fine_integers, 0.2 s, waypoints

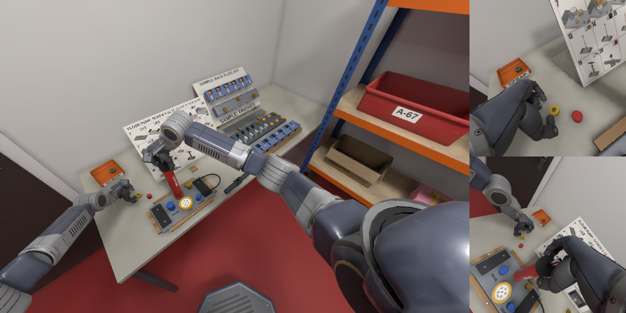R 581 95 999, 0 -1 -100, 70 72 -1, 49, tips 15 15 125, 24 79 125, 6 79 126, -10 41 64, -22 39 58. L 646 286 783, 8 -33 -94, -97 -24 0, 20, tips 17 -22 106, 17 -71 107, 7 -43 74, -10 -40 66, -21 -39 60. Base. Camera 110 -24 1499, 64 -21 -74, -31 -95 0
58097,9518,99945,11781,29107,-137,4940,1491,1462,12474,2386,7880,12539,630,7925,12560,-970,4067,6412,-2152,3898,5799,64648,28639,78307,22884,-17822,3995,1993,1724,-2244,10609,1673,-7127,10743,666,-4347,7409,-974,-4030,6577,-2108,-3869,5988,0,0,0

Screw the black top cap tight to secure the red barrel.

58200,9515,99965,5739,30863,-146,4906,1477,1488,12473,2383,7871,12541,629,7910,12558,-972,4080,6558,-2152,3898,5999,64667,28649,78282,22884,-17819,3994,1954,1714,-2307,10571,1649,-7129,10735,667,-4348,7420,-977,-4035,6504,-2083,-3861,5993,6,4,0
